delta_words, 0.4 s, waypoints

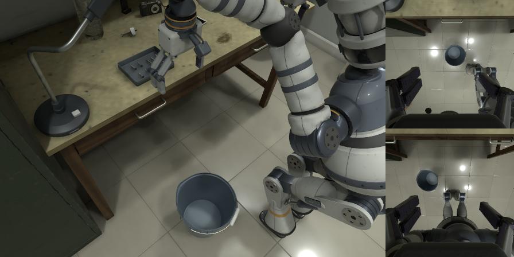R 291 457 705, 0 100 0, 76 0 65, 120. L -13 460 496, -1 100 1, 76 0 65, 117. Camera 1443, 3 81 59, 100 -4 0

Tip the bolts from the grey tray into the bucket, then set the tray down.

R right 42 down 17 away 36 tipaway 0 L left 18 down 23 away 100 tipaway 5 tipleft 5 close 81
